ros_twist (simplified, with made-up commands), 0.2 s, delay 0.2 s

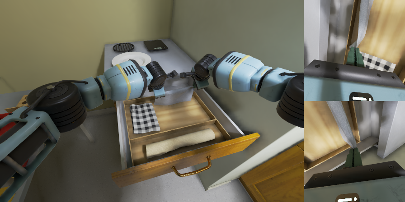R 753 -249 902, 49 -12 -87, 86 23 45, 2. L 693 -39 901, 49 -13 -86, -87 -21 -46, 3. Base. Head 0 45. Camera 187 0 1336, 71 0 -70, 0 -100 0

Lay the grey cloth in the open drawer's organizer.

right_twist: {linear: {x: -0.147, y: -0.044, z: -0.142}, angular: {x: -0.08, y: 0.18, z: 0.01}}
right_gripper: {position: 0.004}
left_twist: {linear: {x: -0.148, y: -0.043, z: -0.141}, angular: {x: -0.07, y: 0.18, z: 0.00}}
left_gripper: {position: 0.004}
cmd_vel: {linear: {x: 0.000, y: 0.000}, angular: {z: 0.00}}
head: {pan: 0.00, tilt: 0.00}
